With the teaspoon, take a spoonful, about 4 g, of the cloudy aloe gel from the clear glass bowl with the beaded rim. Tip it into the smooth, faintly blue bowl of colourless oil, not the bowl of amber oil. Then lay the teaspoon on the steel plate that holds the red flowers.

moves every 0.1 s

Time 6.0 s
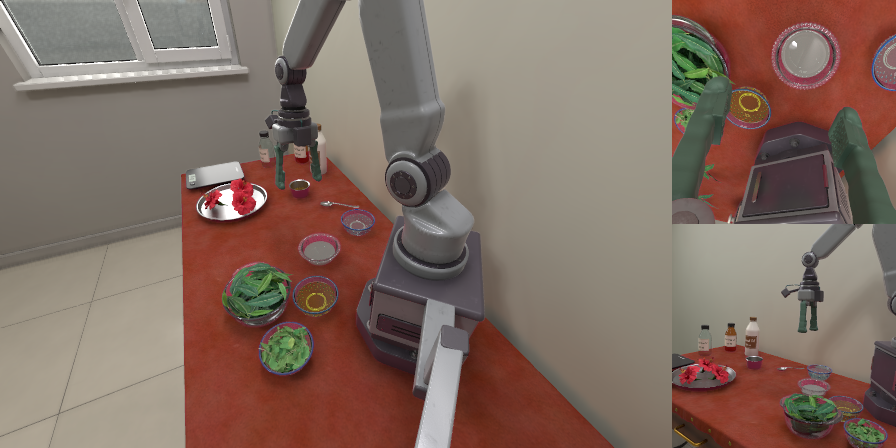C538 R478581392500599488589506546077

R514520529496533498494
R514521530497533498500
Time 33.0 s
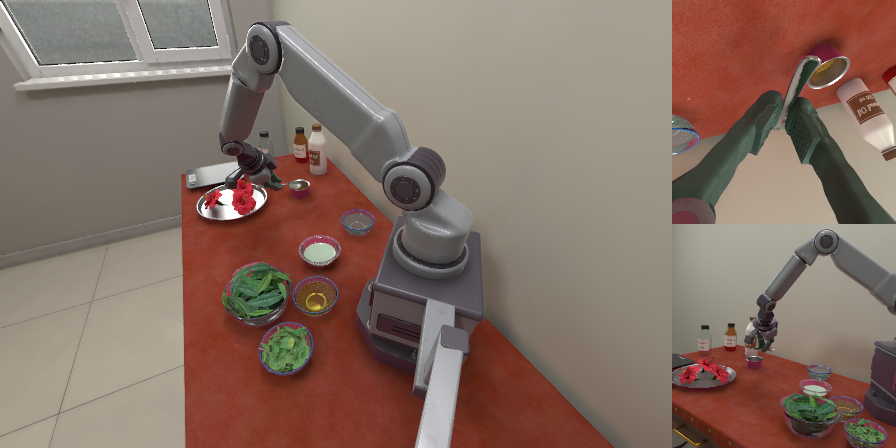C538 R455604428525580554470453583005

R456507505494466494500
R456510505496466494500
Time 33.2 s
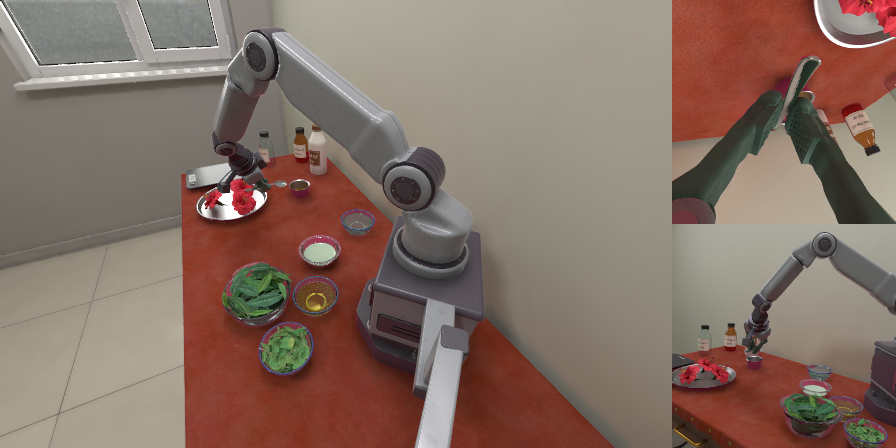C538 R443606429512582555442461571005

R455513505498466494500
R454516505500466494500
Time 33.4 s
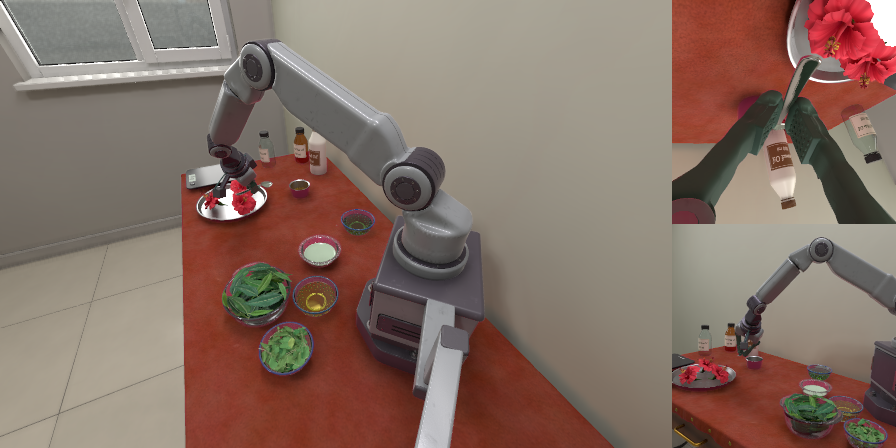C538 R433609430502583556424465555005

R454517504501467494500
R458516504503470495500
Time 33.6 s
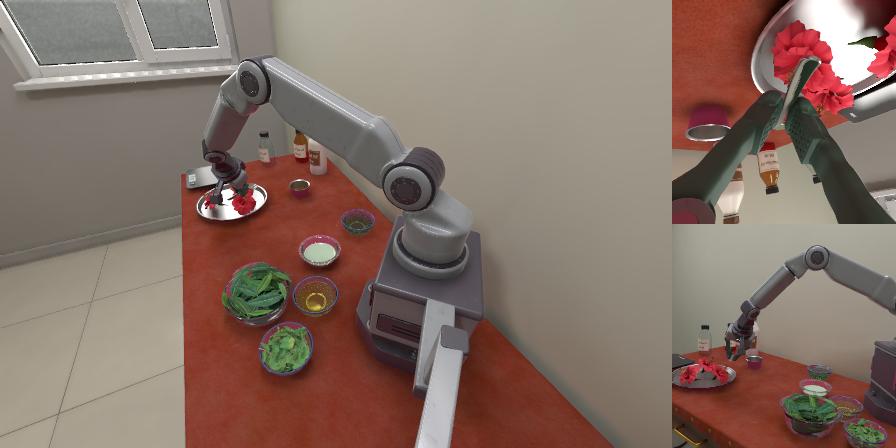C538 R423612431492583555411469534005

R465513504503475496500
R475509503502482497500
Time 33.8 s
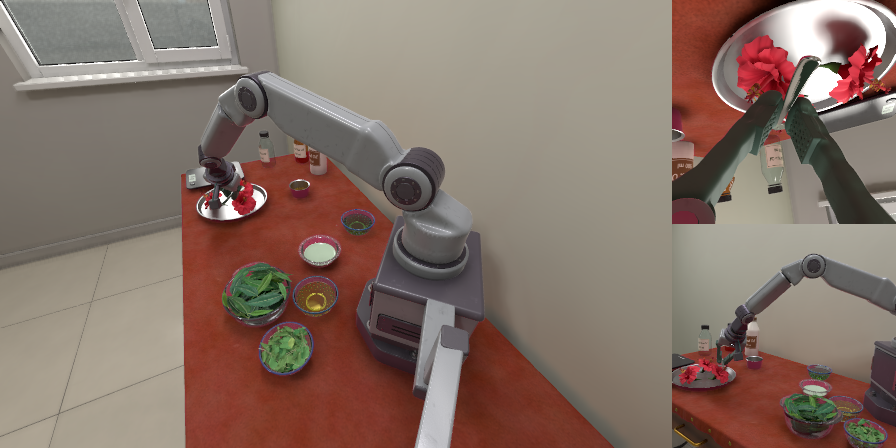C538 R415615432484582555406471516005

R483506502502488499500
R492503501501494500500
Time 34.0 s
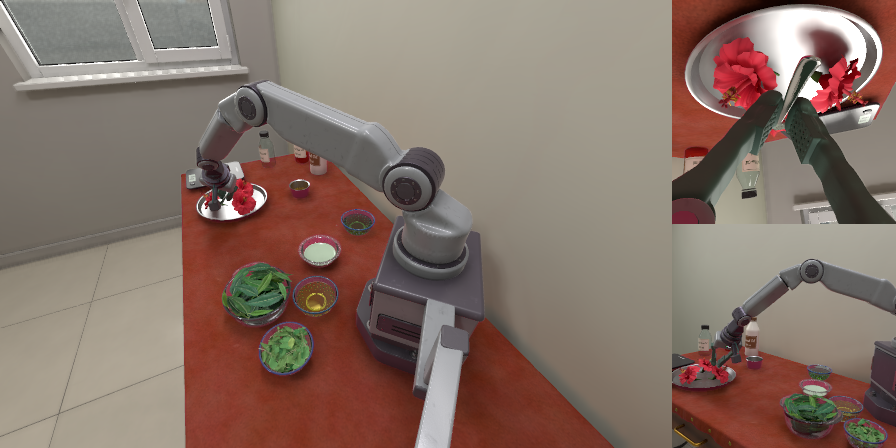C538 R412616432481582554404473508005

hold
hold
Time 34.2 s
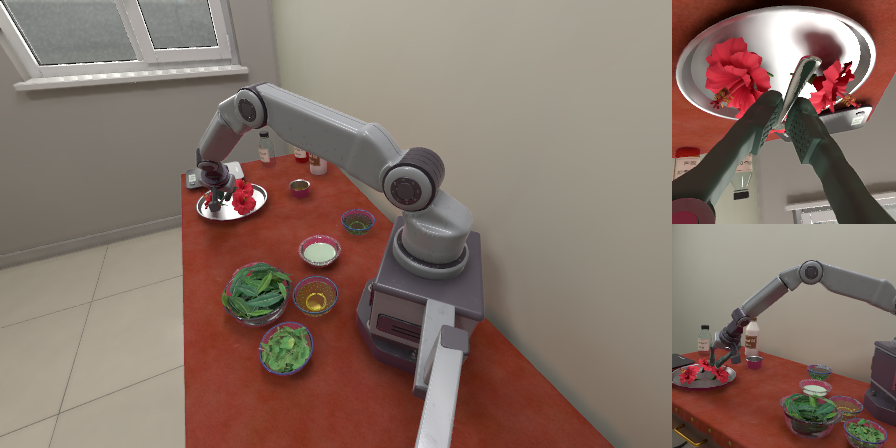C538 R411617432479581554404472505005

hold
hold
